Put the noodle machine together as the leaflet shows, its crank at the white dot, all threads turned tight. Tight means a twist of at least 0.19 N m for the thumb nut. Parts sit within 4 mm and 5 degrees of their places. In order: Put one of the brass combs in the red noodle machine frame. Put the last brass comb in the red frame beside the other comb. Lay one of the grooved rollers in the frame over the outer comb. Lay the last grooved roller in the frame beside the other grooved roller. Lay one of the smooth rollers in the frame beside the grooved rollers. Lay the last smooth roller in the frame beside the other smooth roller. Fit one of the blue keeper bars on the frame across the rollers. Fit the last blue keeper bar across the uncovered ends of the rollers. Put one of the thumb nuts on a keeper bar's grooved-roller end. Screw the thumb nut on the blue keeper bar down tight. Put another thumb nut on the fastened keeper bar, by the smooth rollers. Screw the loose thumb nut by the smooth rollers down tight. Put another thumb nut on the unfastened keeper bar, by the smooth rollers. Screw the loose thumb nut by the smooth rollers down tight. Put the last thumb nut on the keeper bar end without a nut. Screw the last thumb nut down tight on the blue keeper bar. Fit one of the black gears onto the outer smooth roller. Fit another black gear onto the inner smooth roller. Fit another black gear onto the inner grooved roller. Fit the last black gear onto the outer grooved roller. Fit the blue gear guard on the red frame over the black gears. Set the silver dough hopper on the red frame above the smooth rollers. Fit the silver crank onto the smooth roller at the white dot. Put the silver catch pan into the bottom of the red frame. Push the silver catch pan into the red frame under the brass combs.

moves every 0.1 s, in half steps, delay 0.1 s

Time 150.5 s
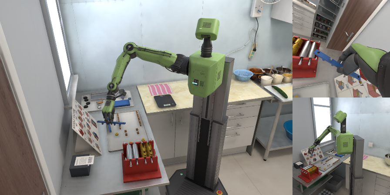C530 R437720561503599489476490404012t515533624i524559626m506560625r490543556e469626635

hold
hold
hold
R502498496499502501500
R502496493498504504500
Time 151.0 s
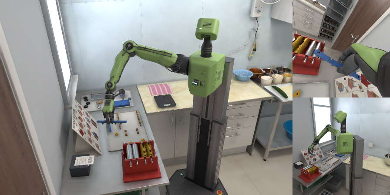C530 R438719561504600491481492402012t515533624i524559626m506560625r490543556e469625634

R502496493497504506500
R503498494497502506500
R503498497498502504500
hold
hold
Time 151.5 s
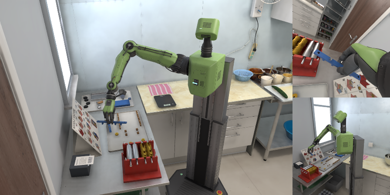C530 R438719560500599489479489403012t515533624i524559626m506560625r490543556e469625635

Rt502512496i498493497m500496498
B499500501
B493500509
B482500525
R504496502 B469499543
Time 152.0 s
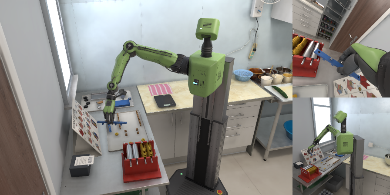C530 R440719558500599489481490402012t515533624i523560625m506560625r490543556e470625634

R508494503 B459498557
R510492502 B453497565
B451497567
B452497565
B458497558
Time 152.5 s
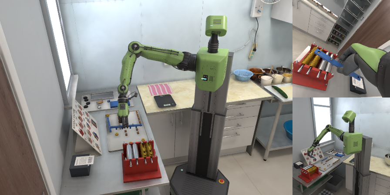C530 R468718545502599489504489401012t515533624i523560625m506560625r490543556e478625626

B467498546
B478499528
R497502497 B490499511
hold
hold
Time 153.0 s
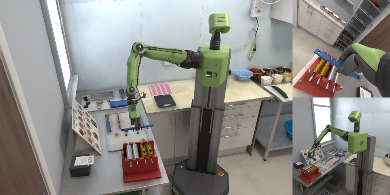C530 R480719542503599490514489402012t515533624i523560625m506560625r490543556e482625623

R499500499
hold
hold
hold
hold
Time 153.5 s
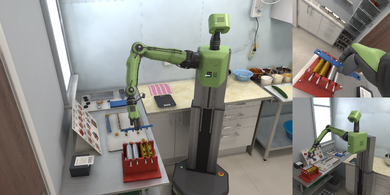C530 R479719542503599490514489402012t515533624i523560625m506560625r490543556e482625624

hold
R500502500 B500500500
R501514501e500518500
R503532500e500534500
R501546499e501544499
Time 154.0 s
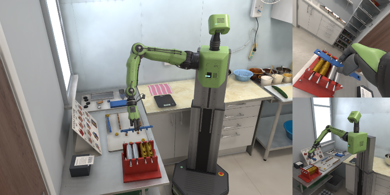C530 R479723543503599490514489402012t515533624i523560625m506560625r490543556e482629624

R500550497e500544497
R500546497e501544499
R500532497e500538500
R501514499e500524500
Re500506500
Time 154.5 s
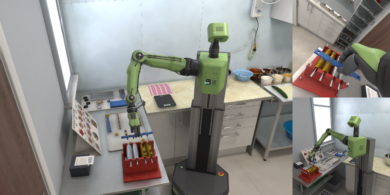C530 R479733542503599490514489402012t515533624i523560625m506560625r490543556e482639623

R501498501
hold
hold
R500512508
R502526517500502503500
R505536517508502506500
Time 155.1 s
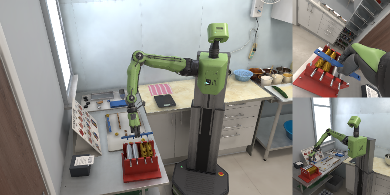C530 R479735543503599490514490401012t515533624i523560625m506560625r490543556e481641625

R505538511517502509500
R503532500521502508500
R503524494518502505500
R502512496511500503500
hold
